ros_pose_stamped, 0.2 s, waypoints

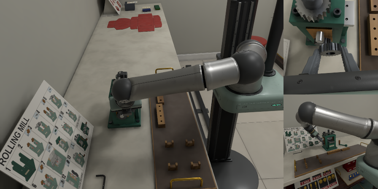R 214 -529 136, -60 -7 -80, -13 99 1, 42. Base. Camera 973 -439 718, -83 -3 -56, 1 100 -7
pose: {position: {x: 0.2142, y: -0.5290, z: 0.1363}, orientation: {x: 0.064, y: -0.946, z: 0.015, w: 0.318}}
gripper: {position: 0.0417}
base: {forward: 0.0000, left: 0.0000, turn_left: 0.000}

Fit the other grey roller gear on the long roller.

pose: {position: {x: 0.2133, y: -0.5515, z: 0.1294}, orientation: {x: 0.007, y: -0.929, z: 0.005, w: 0.371}}
gripper: {position: 0.0318}
base: {forward: 0.0001, left: 0.0000, turn_left: 0.000}
